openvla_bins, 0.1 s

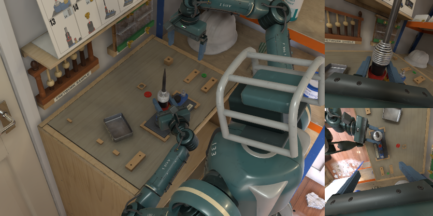R 79 -200 1327, -3 65 76, -80 -47 37, 110. L -1 -29 1438, -41 -65 64, 91 -29 29, 45. Base. Camera 2101, 4 -65 -76

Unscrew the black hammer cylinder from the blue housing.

128 128 128 128 128 128 255 130 128 128 126 149 153 105 128 128 128
